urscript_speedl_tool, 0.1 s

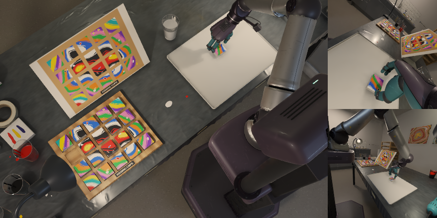R 238 1394 789, 0 100 -1, -82 0 -58, 55, tips 14 16 124, 21 85 126, 4 85 126, -10 43 56, -22 42 51. Base. Camera 1448, 0 94 34, 100 0 0

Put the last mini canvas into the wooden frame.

speedl(in_tool([0.000, 0.000, 0.000, 0.00, 0.00, 0.00]), a=5)
rq_move(108)
set_thumb([0.000, 0.000, 0.000])
set_index([0.000, 0.000, 0.000])
set_middle([0.000, 0.000, 0.000])
set_ring([0.000, 0.000, 0.000])
set_little([0.000, 0.000, 0.000])
set_base([0.000, 0.000, 0.00])
